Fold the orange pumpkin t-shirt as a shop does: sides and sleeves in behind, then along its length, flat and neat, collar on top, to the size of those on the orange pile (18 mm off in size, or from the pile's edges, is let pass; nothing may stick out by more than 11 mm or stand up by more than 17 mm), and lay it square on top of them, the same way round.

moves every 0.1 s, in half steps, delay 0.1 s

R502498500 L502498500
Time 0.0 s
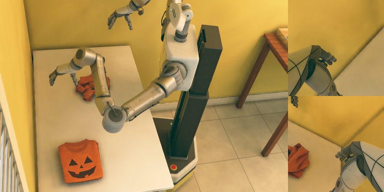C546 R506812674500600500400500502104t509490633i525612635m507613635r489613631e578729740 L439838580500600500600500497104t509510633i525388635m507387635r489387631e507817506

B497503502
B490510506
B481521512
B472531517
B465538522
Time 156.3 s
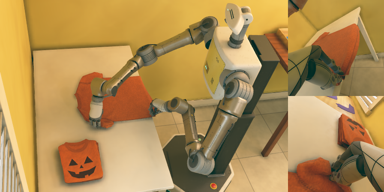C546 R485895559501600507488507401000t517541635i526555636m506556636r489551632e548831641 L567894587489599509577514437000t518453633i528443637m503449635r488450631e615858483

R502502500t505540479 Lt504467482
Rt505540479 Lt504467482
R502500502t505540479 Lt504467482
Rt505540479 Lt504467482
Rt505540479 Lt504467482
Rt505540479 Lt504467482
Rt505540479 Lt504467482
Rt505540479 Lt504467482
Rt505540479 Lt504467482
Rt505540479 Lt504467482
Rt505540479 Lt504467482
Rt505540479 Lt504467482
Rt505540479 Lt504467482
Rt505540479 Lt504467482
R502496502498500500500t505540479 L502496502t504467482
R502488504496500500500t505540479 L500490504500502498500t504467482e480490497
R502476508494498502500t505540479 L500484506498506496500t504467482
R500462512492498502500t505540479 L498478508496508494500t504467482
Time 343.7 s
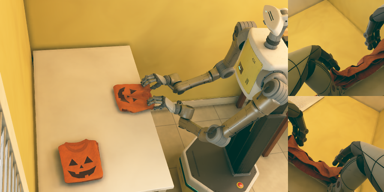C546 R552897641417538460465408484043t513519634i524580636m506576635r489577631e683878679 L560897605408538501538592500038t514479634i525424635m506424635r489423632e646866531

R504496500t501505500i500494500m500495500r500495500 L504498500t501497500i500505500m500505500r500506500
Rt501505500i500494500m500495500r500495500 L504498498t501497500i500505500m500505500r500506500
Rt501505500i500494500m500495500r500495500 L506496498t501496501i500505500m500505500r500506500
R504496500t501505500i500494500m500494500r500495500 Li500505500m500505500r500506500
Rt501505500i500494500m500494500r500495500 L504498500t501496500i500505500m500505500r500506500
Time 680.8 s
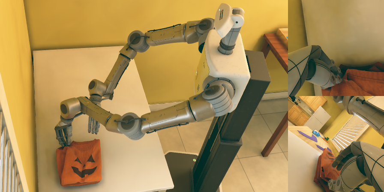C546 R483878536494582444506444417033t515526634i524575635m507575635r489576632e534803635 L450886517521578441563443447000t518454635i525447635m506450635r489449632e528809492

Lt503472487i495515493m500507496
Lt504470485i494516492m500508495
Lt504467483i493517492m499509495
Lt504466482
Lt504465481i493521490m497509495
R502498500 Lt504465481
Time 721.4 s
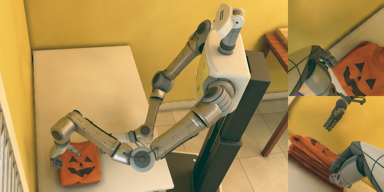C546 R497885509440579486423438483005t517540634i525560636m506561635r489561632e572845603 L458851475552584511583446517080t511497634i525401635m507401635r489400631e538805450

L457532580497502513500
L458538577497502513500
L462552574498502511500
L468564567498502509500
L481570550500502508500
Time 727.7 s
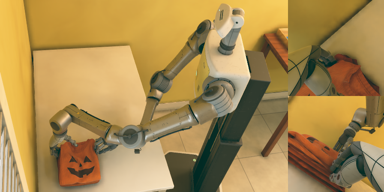C546 R491887509440579487423439483006t517540634i525562636m506562636r489561632e569843601 L451878505554583509582445513080t511497634i525401635m507401635r489400631e530810478

R507494503 L498498498497500507500
R507494503 L496498499497500507500
R509494502 L494496499499500506500
R509494504 L494496499499500506500
R511496504 L492496500499500506500
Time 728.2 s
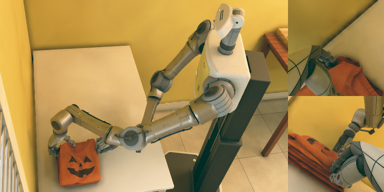C546 R492886509440579486423439482005t517540634i525561636m506561635r489561632e570844602 L449877504550586508585450514080t511497634i525401635m507401635r489400631e531811477

R513496503 L489498498499500506500
R513494503 L489496498497500507500
R513496503e498498502 L489496498497500507500
R515496503e498498502 L489498498499500506500
R513496503e500500502 L491498498499500506500
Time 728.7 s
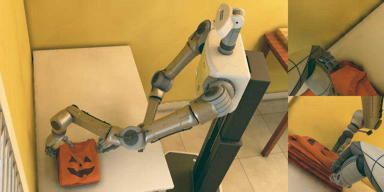C546 R495885509440579486423439482005t517540634i525561636m506561635r489561632e571844603 L445877504545589507588455515080t511497634i525401635m507401635r489400631e530810477

R511498504e502502500 L493498497
R509498502e500502500 L496498499
L498496500500500502500
hold
hold
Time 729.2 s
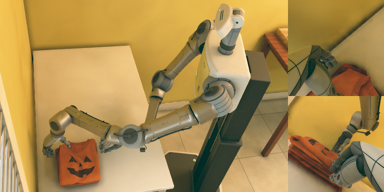C546 R497885510440579486423439482005t517540634i525561636m506561635r489561632e571845604 L443878503542590507589457515080t511497634i525401635m507401635r489400631e530809478

L504498501
hold
hold
L505496493
L506496482
L509496469
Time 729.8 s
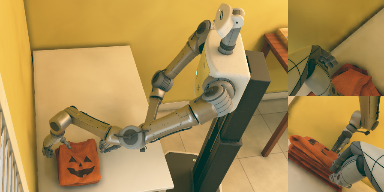C546 R497885510440579486423439482005t517540634i525561636m506561635r489561632e571845604 L443877502542591507589458514080t511497634i525401635m507401635r489400631e530810477

L512494462
L511494460498498500500
L510494465
L508496473
L506496482
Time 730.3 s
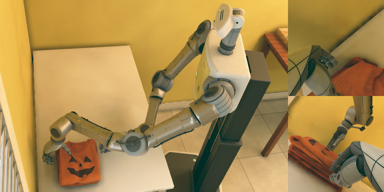C546 R497885510440579486423439482005t517540634i525561636m506561635r489561632e571845604 L445877492541591507589458516080t511497634i525401635m507401635r489400631e533811470

L505496493
hold
hold
L503484503
L503468505
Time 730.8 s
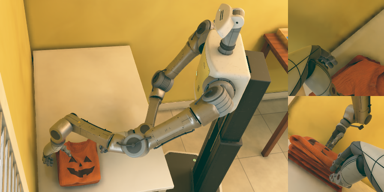C546 R497885510440579486423439482005t517540634i525561636m506561635r489561632e571845604 L445877490542591507589458516080t511497634i525401635m507401635r489400631e533811468

L503454512
L504450518502500500500e490482494
L508460525
L511474528
L518482535
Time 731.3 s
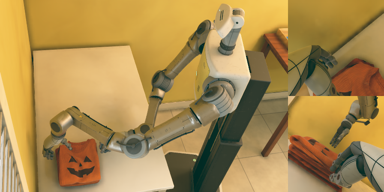C546 R497885510440579486423439482005t517540634i525561636m506561635r489561632e571845604 L446867494541591507589458515080t511497634i525401635m507401635r489400631e533809466

L525486539
L531490544
L532494542
L529496536
L523496528
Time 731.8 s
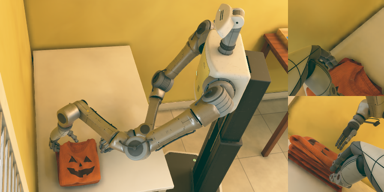C546 R497885510440579486423439482005t517540634i525561636m506561635r489561632e571845604 L452864504541591507590458515080t511497634i525401635m507401635r489400631e535812466

L514498517
hold
L502498502
hold
hold
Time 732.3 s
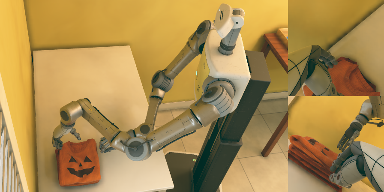C546 R497885510440579486423439482005t517540634i525561636m506561635r489561632e571845604 L454864507542591507589458515080t511497634i525401635m507401635r489400631e536814466

hold
L503506503
L505516505
L505522505
L505522503
L505520503498502500500
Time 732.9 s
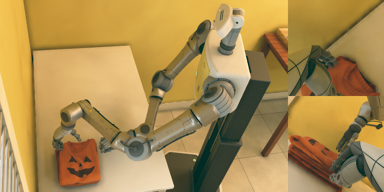C546 R497885510440579486423439482005t517540634i525561636m506561635r489561632e571845604 L455868507542591508589458515080t511497634i525401635m507401635r489400631e536815467

L505518503
L503510503
L503502503
hold
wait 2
L502502502
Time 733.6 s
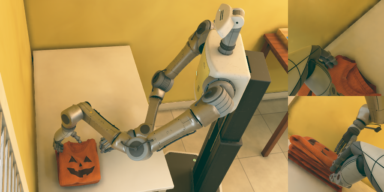C546 R497885510440579486423439482005t517540634i525561636m506561635r489561632e571845604 L455872507542591506589458515080t511497634i525401635m507401635r489400631e537816468

L502506502
L503510503
L503510503
L502510502
L502508502
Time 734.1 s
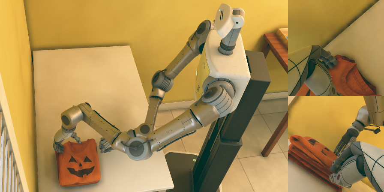C546 R497885510440579486423439482005t517540634i525561636m506561635r489561632e571845604 L455874508542591506589458515080t511497634i525401635m507401635r489400631e537817469

L502508502
L502508502
L502510502
L504510501500498500500
L504510501
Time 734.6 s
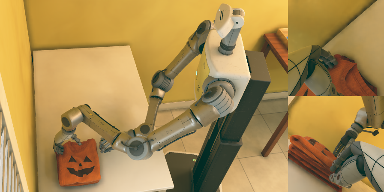C546 R497885510440579486423439482005t517540634i525561636m506561635r489561632e571845604 L455877508542591507589458515080t511497634i525401635m507401635r489400631e537818470

L502510502
hold
Lm499499501
Lm499498501
Li500500501r500500501
Lm500497500
hold
